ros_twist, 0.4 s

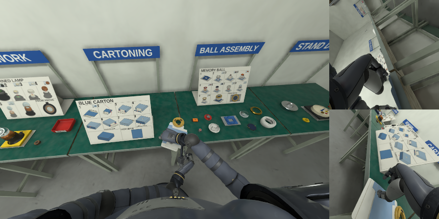R 432 -44 41, 34 10 -93, 38 89 24, 23, tips 15 20 124, 15 73 125, 7 43 74, -10 40 66, -22 39 59. L 352 -159 0, 99 -2 -13, 1 100 -5, 0, tips 21 -44 80, 17 -48 125, 6 -43 75, -10 -40 66, -22 -39 60. Base. Head -6 50. Camera 127 -8 712, 64 -7 -77, -10 -99 0

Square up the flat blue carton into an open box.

right_twist: {linear: {x: -0.002, y: -0.002, z: -0.056}, angular: {x: 0.00, y: 0.00, z: 0.00}}
right_gripper: {position: 0.023}
right_thumb: {thumb_x: 0.000, thumb_y: 0.000, thumb_z: 0.000}
right_index: {index_x: 0.000, index_y: 0.000, index_z: 0.000}
right_middle: {middle_x: 0.000, middle_y: 0.000, middle_z: 0.000}
right_ring: {ring_x: 0.000, ring_y: 0.000, ring_z: 0.000}
right_little: {little_x: 0.000, little_y: 0.000, little_z: 0.000}
left_twist: {linear: {x: 0.085, y: 0.003, z: -0.011}, angular: {x: 0.00, y: 0.00, z: 0.00}}
left_gripper: {position: 0.000}
left_thumb: {thumb_x: 0.000, thumb_y: 0.000, thumb_z: 0.000}
left_index: {index_x: 0.000, index_y: 0.000, index_z: 0.000}
left_middle: {middle_x: 0.000, middle_y: 0.000, middle_z: 0.000}
left_ring: {ring_x: 0.000, ring_y: 0.000, ring_z: 0.000}
left_little: {little_x: 0.000, little_y: 0.000, little_z: 0.000}
cmd_vel: {linear: {x: 0.000, y: 0.000}, angular: {z: 0.000}}
head: {pan: 0.00, tilt: 0.00}
